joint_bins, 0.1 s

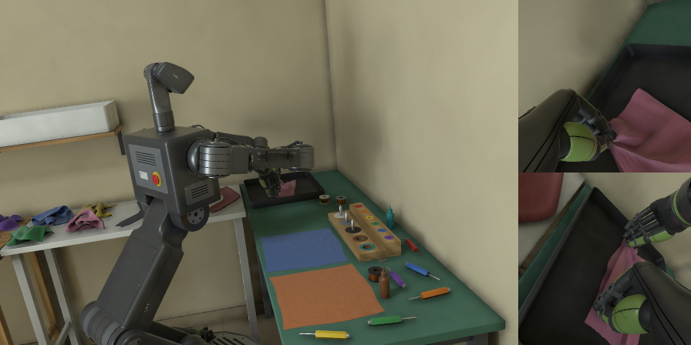R joints 77 13 -97 91 -137 58 -134, 506 68 30, 11 -11 -99, 73 68 1, 0, tips 14 48 123, 22 52 126, 4 44 123, -13 47 122, -28 49 109. L joints 82 23 -100 65 -129 64 -99, 663 181 34, 0 -1 -100, -91 -41 0, 0, tips 12 -45 124, 22 -49 125, 3 -51 127, -13 -47 122, -28 -48 110. Torso joints 353. Base. Camera -694 -1220 663, 64 71 -29, 71 -69 -12

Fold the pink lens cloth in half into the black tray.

128 128 128 128 128 128 128 0 128 128 128 128 128 128 128 128 128 128 128 128 128 128 128 128 128 128 128 129 128 128 0 128 128 128 128 128 128 128 128 128 128 128 128 128 128 128 128 128 128 128
